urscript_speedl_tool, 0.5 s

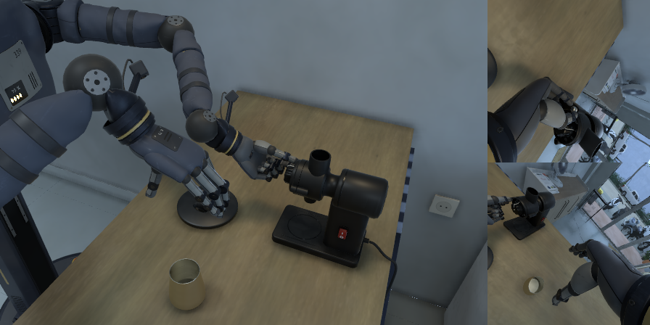R -86 431 465, 0 100 0, 99 0 -16, 96, tips 15 -12 123, 21 106 124, 4 106 125, -13 107 122, -28 104 102. L 119 553 707, 92 0 -39, -18 -89 -43, 6, tips 16 -30 124, 16 -60 126, 7 -44 67, -10 -40 59, -22 -40 54. Base. Camera 717, 1 61 79, 100 -1 0

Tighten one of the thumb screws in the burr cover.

speedl(in_tool([0.000, 0.000, 0.000, 0.00, 0.00, 0.00]), a=5) # right
rq_move(0) # right
set_thumb([0.000, 0.000, 0.000]) # right
set_index([0.000, 0.000, 0.000]) # right
set_middle([0.000, 0.000, 0.000]) # right
set_ring([0.000, 0.000, 0.000]) # right
set_little([0.000, 0.000, 0.000]) # right
speedl(in_tool([-0.004, -0.001, 0.000, 0.00, 0.00, -1.77]), a=5) # left
rq_move(238) # left
set_thumb([-0.002, -0.003, 0.000]) # left
set_index([0.000, -0.006, -0.001]) # left
set_middle([-0.001, 0.003, 0.010]) # left
set_ring([0.000, -0.002, 0.010]) # left
set_little([-0.002, 0.000, 0.008]) # left
set_base([0.000, 0.000, 0.000])
